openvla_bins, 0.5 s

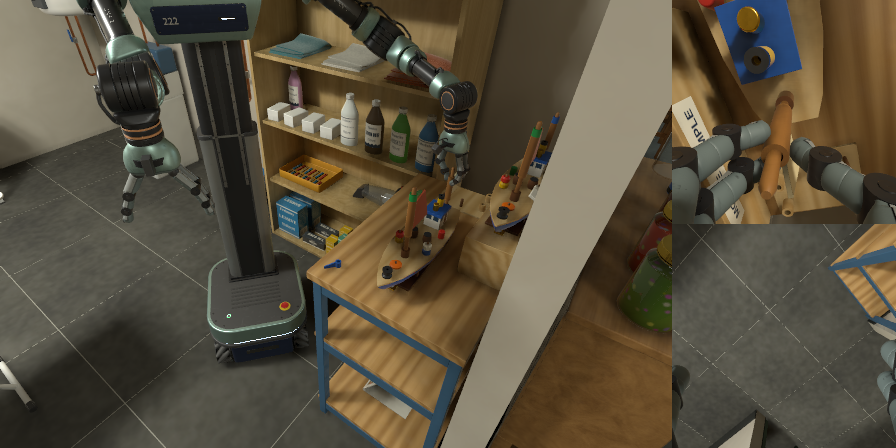R -317 -26 739, 0 79 62, 97 -14 18, 126, tips 0 -75 146, 12 74 147, -12 74 147. L 333 -136 1129, 9 80 60, -56 -45 69, 8, tips 0 12 145, 12 -17 146, -12 -9 145. Base. Camera 785, 0 -79 -62

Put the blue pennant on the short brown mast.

128 128 128 128 128 128 255 128 128 128 128 128 128 128 128 128 128 118 121 128 128 128 71 128 137 128 128 122 129 128 117 129 128 128 128
